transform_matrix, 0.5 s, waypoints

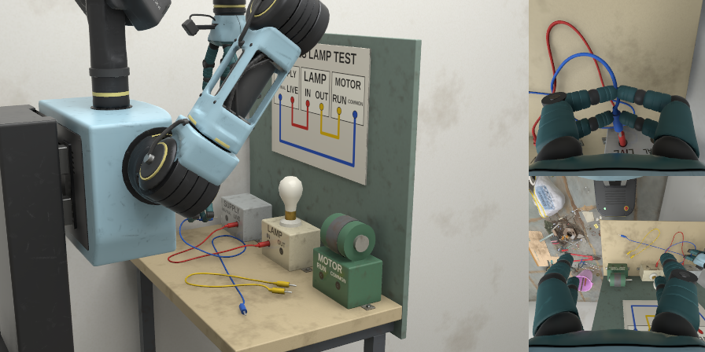R 285 16 477, 0 0 -100, 0 100 0, 112, tips 19 -66 131, 19 66 131, -19 66 131, -19 -66 131. L 417 474 56, -8 -1 -100, 19 98 -2, 0, tips 19 7 108, 19 -6 107, -19 -11 106, -19 10 107. Base. Camera -307 -1123 635, 49 84 -25, 86 -50 0
right matrix: -1.000 0.000 -0.002 0.285 0.000 1.000 -0.002 0.016 0.002 -0.002 -1.000 0.477; gripper: 0.112; thumb: 0.019 -0.066 0.131; index: 0.019 0.066 0.131; middle: -0.019 0.066 0.131; ring: -0.019 -0.066 0.131
left matrix: -0.978 0.191 -0.084 0.417 0.193 0.981 -0.006 0.474 0.081 -0.022 -0.996 0.056; gripper: 0.000; thumb: 0.019 0.007 0.108; index: 0.019 -0.006 0.107; middle: -0.019 -0.011 0.106; ring: -0.019 0.010 0.107
base: 0.000 0.000 0.000

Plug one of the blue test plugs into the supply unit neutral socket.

right matrix: -1.000 0.000 -0.002 0.286 0.000 1.000 -0.002 0.015 0.002 -0.002 -1.000 0.477
left matrix: -0.977 0.195 -0.081 0.455 0.195 0.981 0.004 0.537 0.080 -0.012 -0.997 0.029; thumb: 0.019 -0.006 0.098; index: 0.019 0.011 0.092; middle: -0.019 0.005 0.093; ring: -0.019 -0.006 0.093
